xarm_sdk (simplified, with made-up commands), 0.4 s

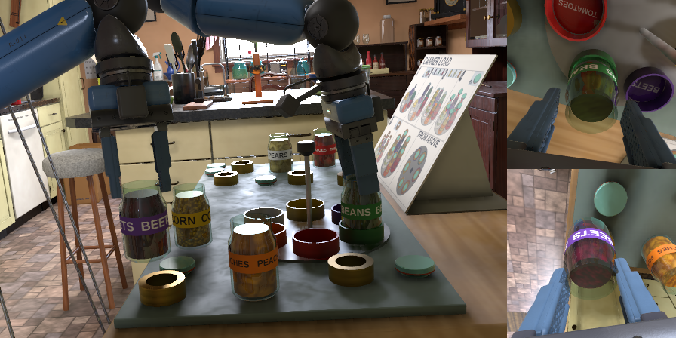R 339 -248 145, 8 -23 -97, 94 35 0, 48. L 625 -114 105, 15 3 -99, -15 99 0, 65. Base. Camera 511 -881 290, -5 98 -20, 100 4 -7
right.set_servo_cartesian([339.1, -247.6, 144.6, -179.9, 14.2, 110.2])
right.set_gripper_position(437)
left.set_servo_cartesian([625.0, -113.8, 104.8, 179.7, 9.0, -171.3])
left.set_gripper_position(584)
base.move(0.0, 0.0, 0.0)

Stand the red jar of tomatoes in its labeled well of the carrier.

right.set_servo_cartesian([338.8, -247.4, 145.7, -179.9, 14.3, 110.2])
right.set_gripper_position(362)
left.set_servo_cartesian([625.5, -112.5, 122.4, 179.7, 9.0, -170.9])
left.set_gripper_position(621)
base.move(-0.2, 0.1, 0.0)
